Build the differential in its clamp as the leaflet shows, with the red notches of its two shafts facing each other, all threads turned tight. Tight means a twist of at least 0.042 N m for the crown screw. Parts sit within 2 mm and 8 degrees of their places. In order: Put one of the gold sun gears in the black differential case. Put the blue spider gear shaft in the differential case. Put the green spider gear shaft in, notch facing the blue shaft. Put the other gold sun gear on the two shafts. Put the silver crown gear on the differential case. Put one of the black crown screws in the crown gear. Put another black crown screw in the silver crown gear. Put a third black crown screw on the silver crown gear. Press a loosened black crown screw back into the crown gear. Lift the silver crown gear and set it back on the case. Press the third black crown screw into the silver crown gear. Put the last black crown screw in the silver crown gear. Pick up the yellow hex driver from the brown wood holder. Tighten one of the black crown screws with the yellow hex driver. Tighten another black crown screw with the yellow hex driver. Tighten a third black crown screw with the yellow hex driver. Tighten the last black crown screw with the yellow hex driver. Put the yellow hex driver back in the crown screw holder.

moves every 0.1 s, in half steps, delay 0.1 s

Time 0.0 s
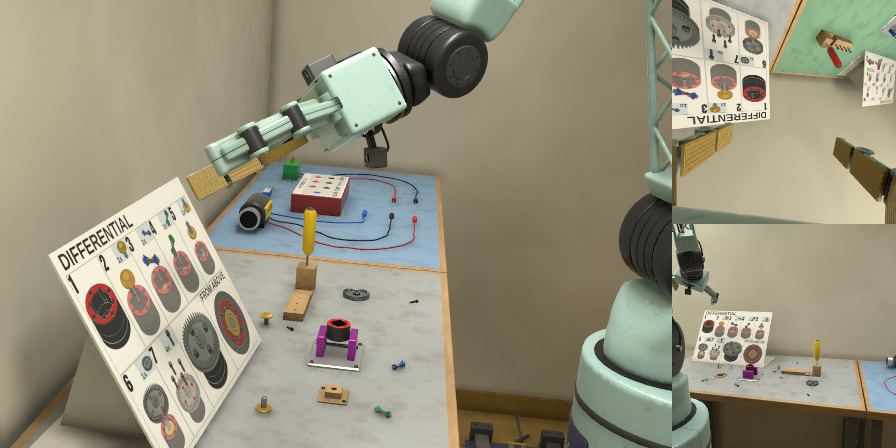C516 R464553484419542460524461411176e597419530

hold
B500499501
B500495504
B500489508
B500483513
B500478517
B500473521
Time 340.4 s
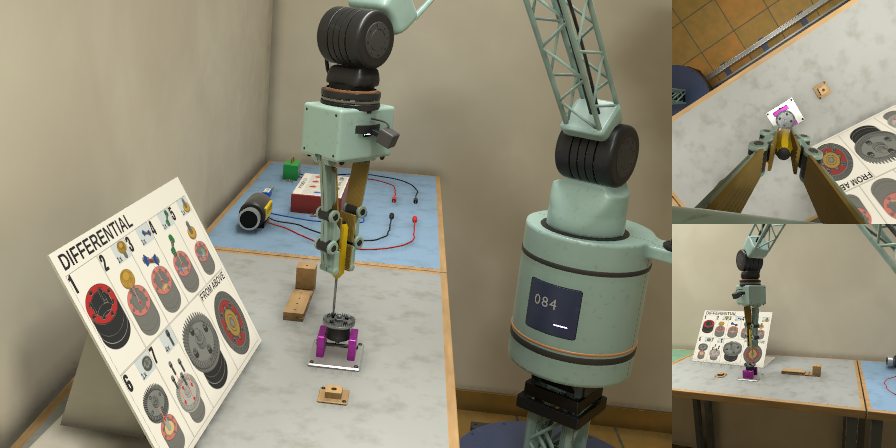C516 R507601568500600500429500430021e577454641

R500502500500582500500
R500502500500582500500
R500502500500582500500
R500502500500580500500
R500502500500580500500
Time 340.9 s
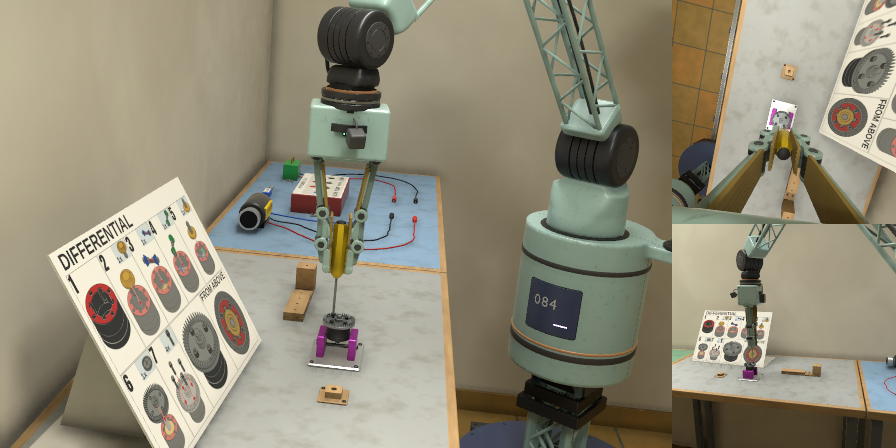C516 R507601568500600500400500501021e577454641

R498502500500582500500
R498502500500582500500
R500502500500580500500
R500502500500580500500
R500502500500582500500
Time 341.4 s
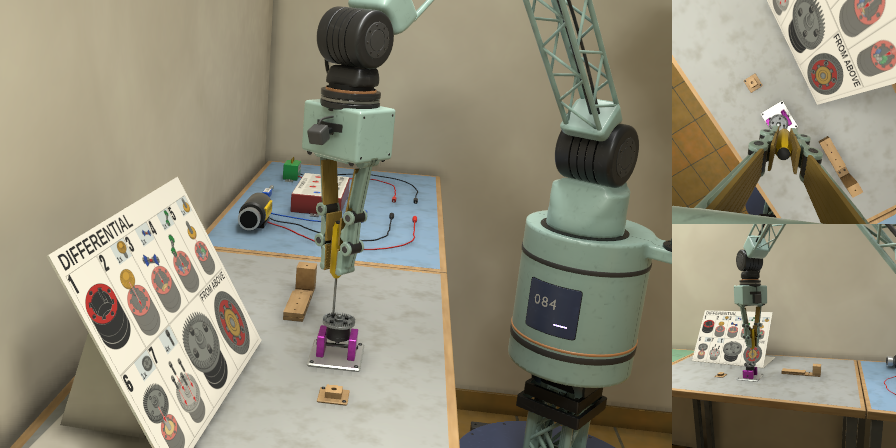C516 R507601568500600500435500576021e577454640

R498502500500582498500
R498502500500582500500
R500502500500582500500
R500502500500580500500
R500502500500580500500
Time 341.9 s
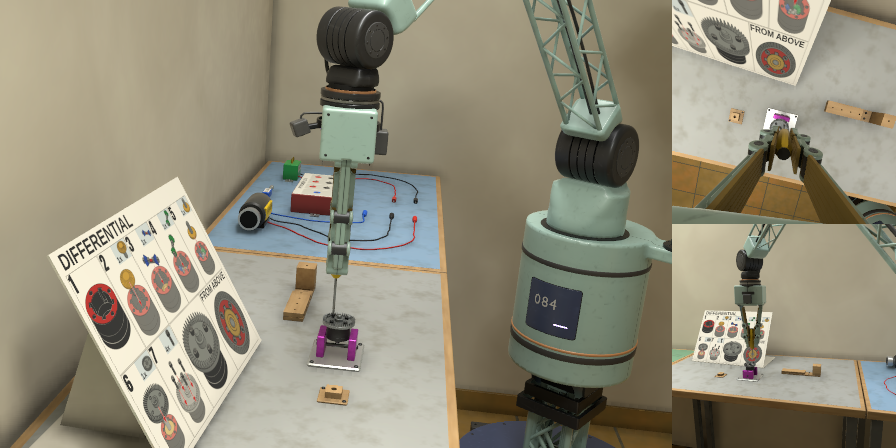C516 R507601568500600500507500600021e577454640

R500502500500582500500
R500502500500582500500
R498502500500582498500
R498502500500582498500
R500502500500580500500
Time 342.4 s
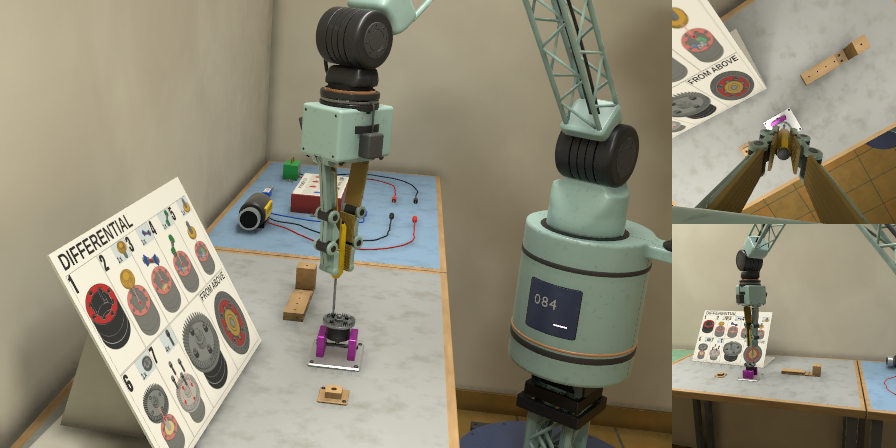C516 R507601568500600500570500571021e577455640

R500502500500580502500
R500502500500582500500
R500502500500582500500
R500502502500580500500
R500502502500582500500
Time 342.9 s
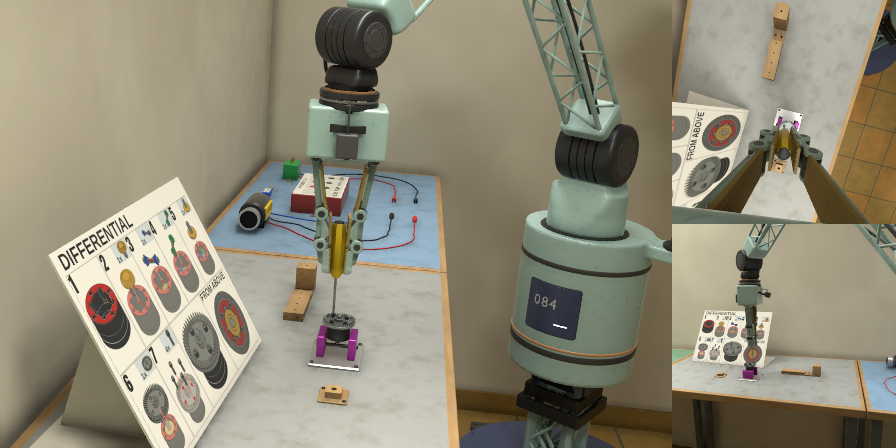C516 R507601568500600500600500493021e576455640

R498500500500576500500
R500496500500546500500
R500492500500510500500
R500492500500468500500
R500496500500436500500
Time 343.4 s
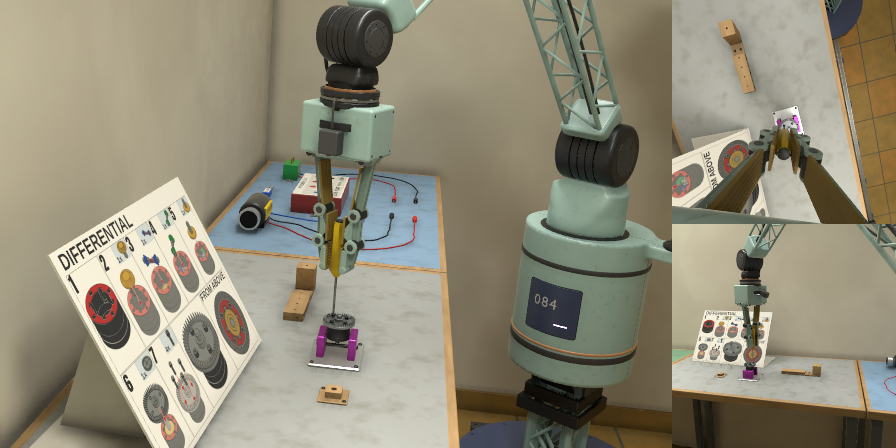C516 R507600569500600500589500455021e577454641

R500500500500422500500
R500500500500420500500
R500500498500422500500
R500500498500422500500
R500500500500422500500
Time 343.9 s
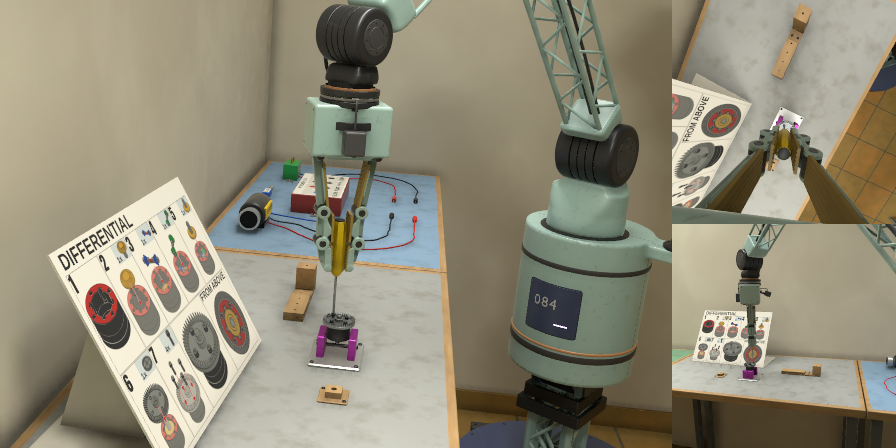C516 R507600568500600500598500520021e577454641

R500500500500422500500
R500500500500420500500
R500498500500420500500
R500500500500422500500
R500500500500422500500
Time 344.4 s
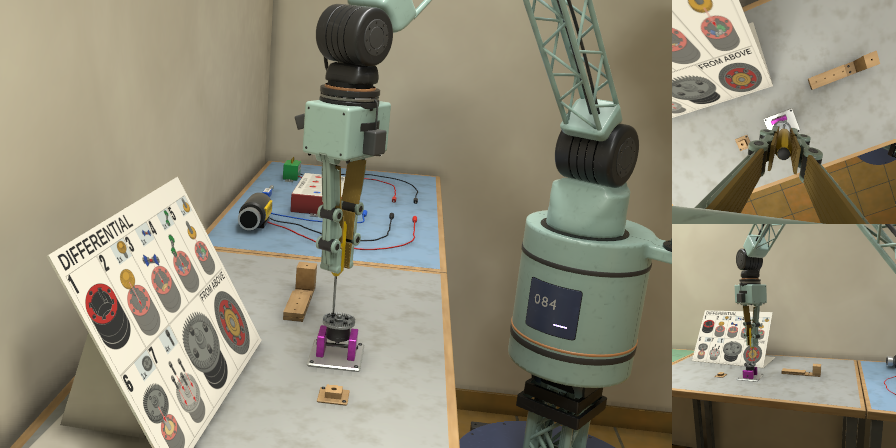C516 R507600568500600500551500586021e577454641

R500500500500422500500
R502500500500420500500
R500500500500420500500
R500500500500422500500
R500498500500422500500
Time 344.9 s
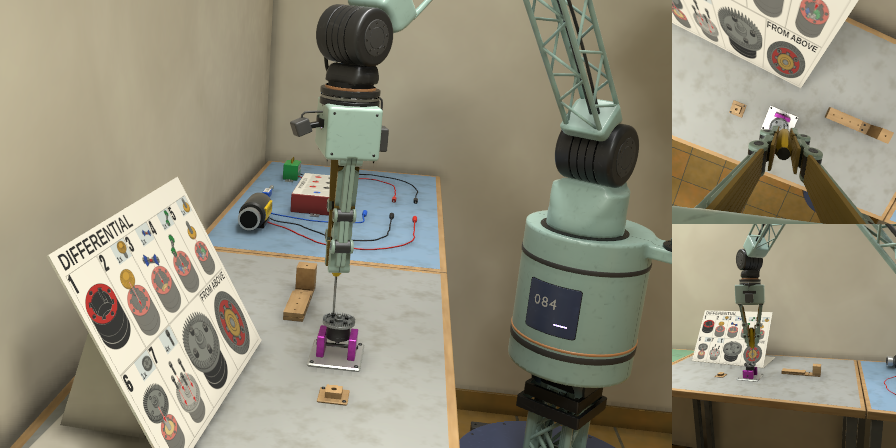C516 R507600568500600500477500597021e577454641

R500500500500420500500
R500500500500420500500
R500500500500422500500
R502498500500422500500
R502500500500420500500
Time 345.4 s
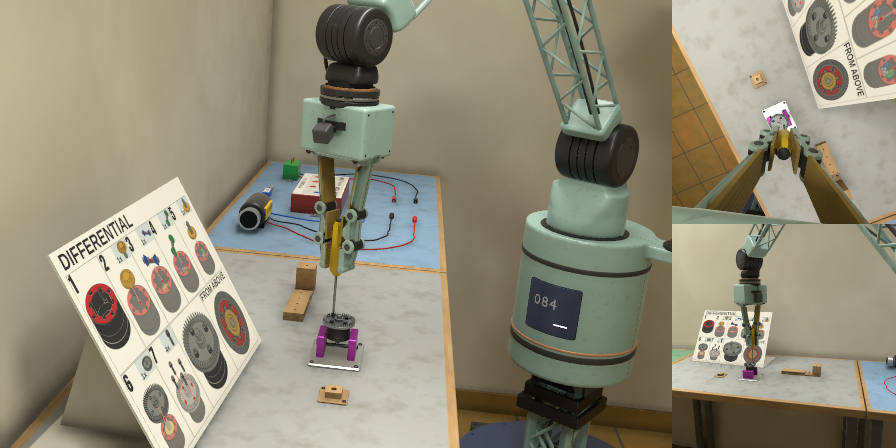C516 R507600568500600500417500555021e577454641

R500500502500420502500
R500500502500422500500
R500498500500422500500
R498500500500420500500
R500500500500420500500
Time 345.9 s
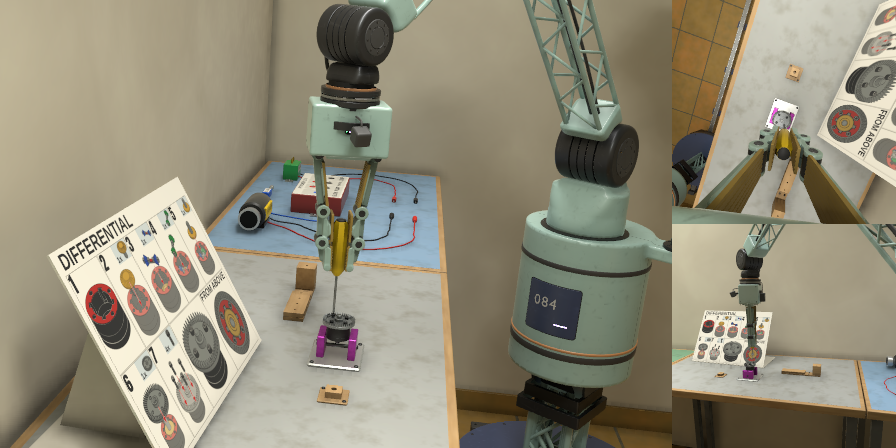C516 R507600568500600500401500490021e577454641

R500500500500420500500
R500500500500420500500
R500500500500422500500
R500500500500422500500
R500500500500422500500
